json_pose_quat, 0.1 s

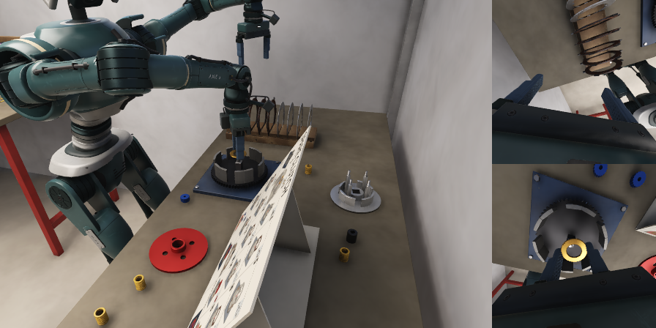R 462 -14 98, -1 -1 -100, 49 -87 0, 43. L 403 379 261, 0 0 -100, -54 -84 0, 110. Base. Camera 719 -756 531, -26 81 -52, 96 29 -3
{"right": {"position": [0.462, -0.014, 0.098], "rotation": [0.003, 0.968, 0.252, -0.007], "gripper": 0.043}, "left": {"position": [0.403, 0.379, 0.261], "rotation": [0.000, 0.960, -0.279, -0.001], "gripper": 0.110}, "base": [0.000, 0.000, 0.000]}

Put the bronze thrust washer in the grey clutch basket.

{"right": {"position": [0.462, -0.001, 0.086], "rotation": [0.001, 0.968, 0.253, -0.005], "gripper": 0.033}, "left": {"position": [0.403, 0.378, 0.262]}}
